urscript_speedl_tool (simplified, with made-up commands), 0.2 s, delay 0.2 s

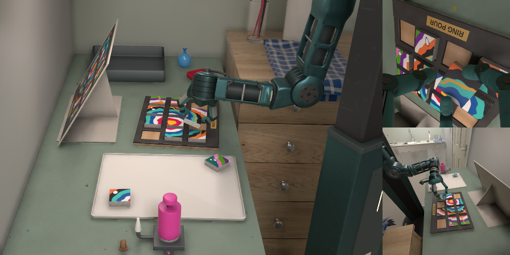R 54 770 1454, -14 85 51, -33 45 -83, 45, tips 0 -26 151, 29 17 152, -29 17 152. Base. Camera 850, 2 50 87, 100 -5 0

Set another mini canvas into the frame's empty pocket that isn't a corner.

speedl(in_tool([0.004, -0.015, 0.045, 0.09, 0.07, -0.27]), a=5)
rq_move(204)
set_thumb([0.000, 0.000, 0.000])
set_index([0.000, 0.000, 0.000])
set_middle([0.000, 0.000, 0.000])
set_base([0.000, 0.000, 0.00])
